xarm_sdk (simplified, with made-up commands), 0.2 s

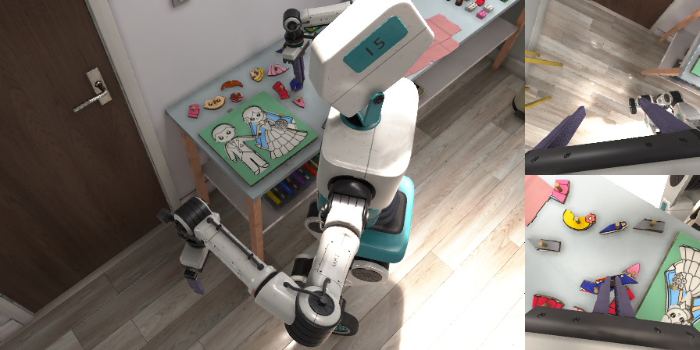R 320 -480 70, -18 4 -98, 21 98 1, 10. L 349 404 267, 0 0 -100, 0 -100 0, 128. Base. Camera 83 754 1304, 17 -52 -84, -96 -28 -2
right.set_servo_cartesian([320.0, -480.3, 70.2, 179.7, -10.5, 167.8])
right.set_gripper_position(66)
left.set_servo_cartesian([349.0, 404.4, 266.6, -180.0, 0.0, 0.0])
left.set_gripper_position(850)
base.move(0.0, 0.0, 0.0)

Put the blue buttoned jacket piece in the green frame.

right.set_servo_cartesian([372.4, -473.8, 70.2, 179.9, -9.8, 174.2])
right.set_gripper_position(1)
left.set_servo_cartesian([349.0, 404.5, 266.5, -180.0, 0.0, 0.0])
